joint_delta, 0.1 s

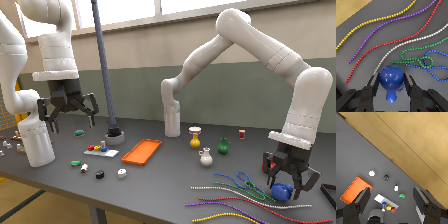R joints 36 14 2 104 0 62 145, 370 -110 240, 0 0 -100, 0 -100 0, 85. L joints -20 55 -2 73 -16 55 -74, 638 439 37, 6 -25 -97, -98 -21 0, 51. Camera 883 -5 397, -90 34 -28, 36 93 -5

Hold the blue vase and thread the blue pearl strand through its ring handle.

L500500500500500500500515
